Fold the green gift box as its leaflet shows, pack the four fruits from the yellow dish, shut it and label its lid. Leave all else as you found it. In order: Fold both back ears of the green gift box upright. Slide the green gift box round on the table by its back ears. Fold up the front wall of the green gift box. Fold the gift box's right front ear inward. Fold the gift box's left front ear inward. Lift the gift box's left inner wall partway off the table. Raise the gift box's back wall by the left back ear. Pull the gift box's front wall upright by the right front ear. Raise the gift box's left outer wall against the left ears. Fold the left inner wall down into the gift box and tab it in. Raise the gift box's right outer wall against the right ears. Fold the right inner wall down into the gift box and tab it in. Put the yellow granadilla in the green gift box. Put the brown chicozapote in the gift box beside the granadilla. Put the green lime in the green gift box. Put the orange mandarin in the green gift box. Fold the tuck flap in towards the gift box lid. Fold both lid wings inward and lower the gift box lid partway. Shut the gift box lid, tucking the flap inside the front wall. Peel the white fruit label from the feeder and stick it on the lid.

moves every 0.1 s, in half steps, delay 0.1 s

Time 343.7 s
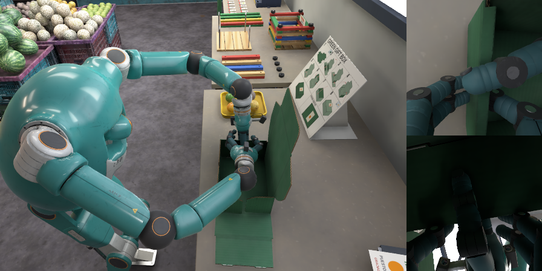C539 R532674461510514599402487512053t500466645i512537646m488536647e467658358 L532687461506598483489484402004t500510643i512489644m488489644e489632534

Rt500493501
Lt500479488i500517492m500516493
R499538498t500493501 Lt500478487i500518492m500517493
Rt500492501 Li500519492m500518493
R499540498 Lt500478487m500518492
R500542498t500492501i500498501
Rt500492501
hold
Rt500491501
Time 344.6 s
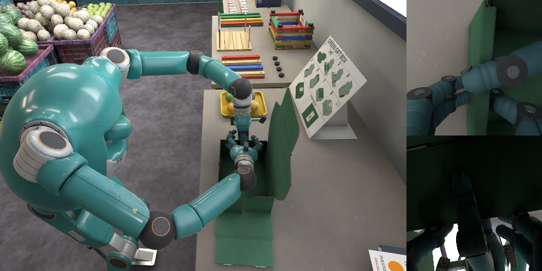C539 R531674461510514599401487512054t500465645i512536647m488536647e467658358 L532687461506598483489484402003t500510643i512490644m488490644e489632534

hold
Rt500491501i500497500
hold
R501542496t500491501 Lt500481489i500515493m500514494
Ri500497499 Lt500486494i500511496m500510497
R501544496t500491501 Lt500491496i500507498m500506498
Lt500494497i500505499m500504499
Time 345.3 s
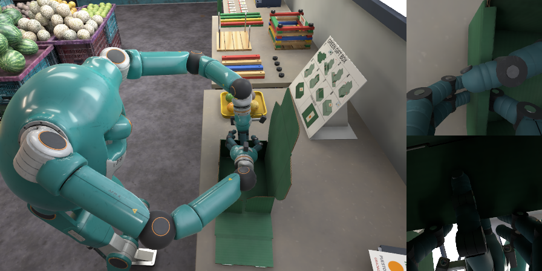C539 R531674461510514599401487512054t500464645i512536647m488536647e467658358 L532687461506598483489484402004t500511644i512490644m488489644e489632534

Rt500491501i500498500 Lt500496498i500504499m500503499
Lt500498499i500503499m500502500
Lm500503499
Ri500499500 Lt500499500
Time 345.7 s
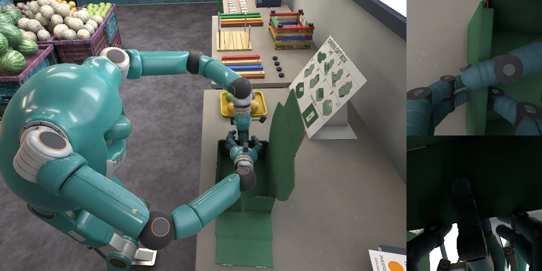C539 R531674461510514599402487512055t500463646i512535646m488536647e467659357 L532686461506598483489483402006t500511644i512487646m488487646e489632534

Rt500491500
Lt500500499m500503499
Lt500500499
Li500504499
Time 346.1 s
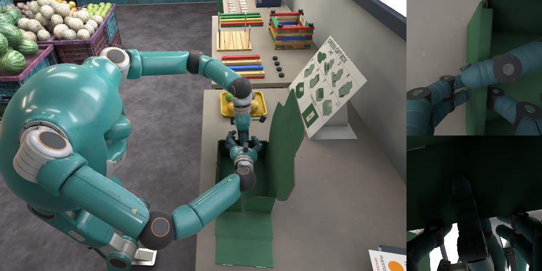C539 R531674461510514599402487512055t500463645i512535646m488536647e467659357 L532686461506598483489483402007t500512644i512487646m488487646e489632534

R500542498
R501544496 Lt500500501
R501546494
R501548496
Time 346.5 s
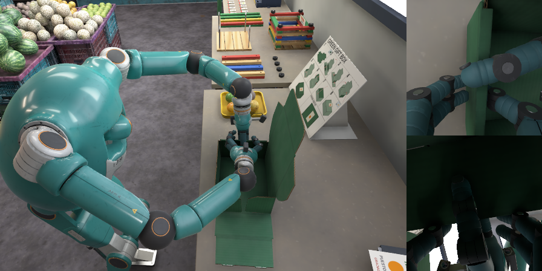C539 R531674461510514599401487512056t500462645i512535646m488536647e467659358 L532686461506598482489483402008t500512644i512487646m488487646e489632534

Rt500492501 Lt500498499i500501499m500501499
Ri500500501
Lt500497499i500503499m500503499
hold
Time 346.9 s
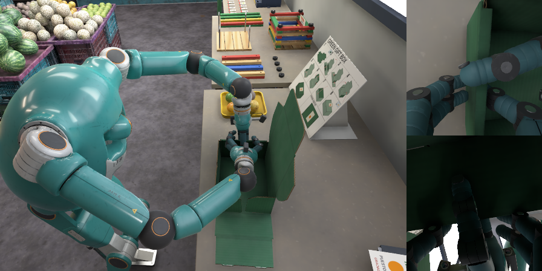C539 R531674461510513599401487511056t500462646i512535646m488536647e467659358 L532686461506598482489483402008t500512644i512486646m488486646e489632534

hold
Rt500493500
Rt500492500i500501500m500501500
R500536498t500482499i500510500m500510500 Lt500499500i500502500m500502500
R500516500t500471498i500521500m500518500 Lt500501500i500499500m500499500
R502496500t500468497i500525499 Lt500502500i500498500m500498500
